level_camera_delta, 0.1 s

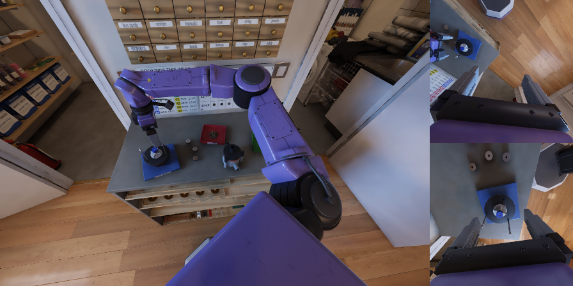R -240 426 397, -1 100 0, 37 1 -93, 94. L -445 146 189, 0 100 0, -77 0 -64, 94. Base. Head -40 50. Camera 629, 0 77 64, 100 0 0

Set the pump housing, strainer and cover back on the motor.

R568499503499467499500 L502500501500500500500 E500500
